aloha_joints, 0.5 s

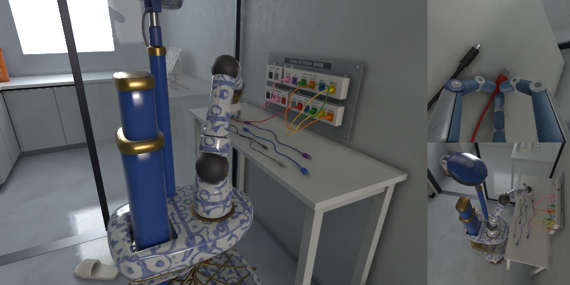R joints -47 22 6 96 23 29 21, 390 512 8, 18 59 -78, 94 13 31, 10, tips 0 -14 132, 9 5 132, -12 8 133. Torso joints 262. Base. Camera -255 -726 443, 37 84 -39, 91 -41 -1
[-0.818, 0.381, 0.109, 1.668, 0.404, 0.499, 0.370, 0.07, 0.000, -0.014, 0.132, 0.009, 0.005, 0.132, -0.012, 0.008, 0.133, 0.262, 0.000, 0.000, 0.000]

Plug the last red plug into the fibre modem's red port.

[-0.828, 0.358, 0.093, 1.631, 0.379, 0.554, 0.401, 0.00, 0.000, -0.008, 0.130, 0.003, 0.002, 0.129, -0.006, 0.004, 0.129, 0.262, 0.000, 0.000, 0.000]
